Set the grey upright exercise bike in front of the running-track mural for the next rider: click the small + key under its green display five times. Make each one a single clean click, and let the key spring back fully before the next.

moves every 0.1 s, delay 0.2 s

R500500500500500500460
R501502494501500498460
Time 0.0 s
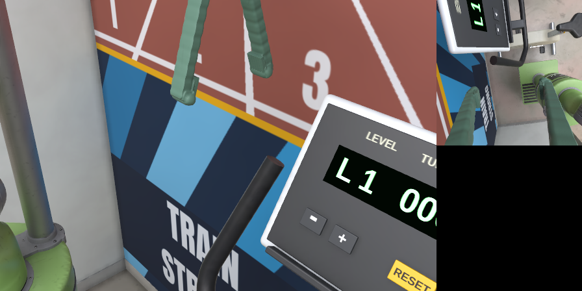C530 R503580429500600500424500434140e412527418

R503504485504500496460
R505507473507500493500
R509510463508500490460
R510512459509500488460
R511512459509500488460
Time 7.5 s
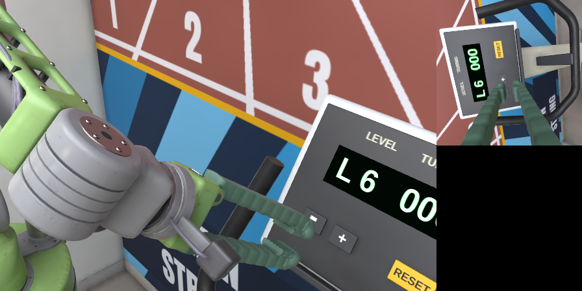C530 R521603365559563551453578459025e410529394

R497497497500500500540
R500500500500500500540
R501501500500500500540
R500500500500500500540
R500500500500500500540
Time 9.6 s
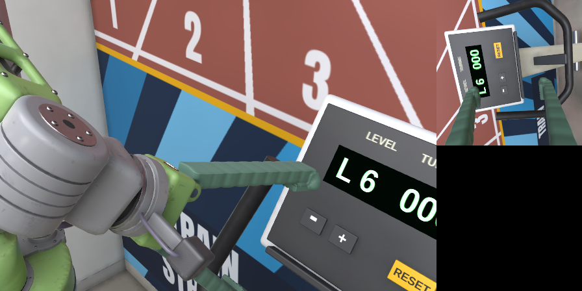C530 R518601363559563550452578459140e409529394

done
